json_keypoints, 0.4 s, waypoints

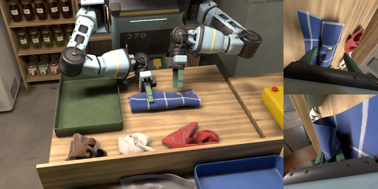R 499 -43 35, 93 8 -36, -36 0 -93, 26. L 460 79 79, 59 -11 -80, 80 1 60, 86. Base. Camera 1441 -201 832, -78 10 -62, 14 99 -1
{"right": {"points": [387.2, -52.6, 78.5, 507.0, -42.7, 56.7, 490.3, -42.9, 13.8]}, "left": {"points": [388.7, 92.1, 174.4, 502.3, 79.4, 110.2, 417.4, 78.7, 47.2]}, "base": [0.0, 0.0, 0.000]}

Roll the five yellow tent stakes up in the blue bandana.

{"right": {"points": [387.0, -52.7, 78.8, 506.0, -42.7, 54.9, 491.1, -42.8, 16.4]}, "left": {"points": [434.1, 92.0, 197.3, 522.3, 79.3, 101.1, 422.1, 78.8, 67.4]}, "base": [-0.1, 0.0, 0.000]}
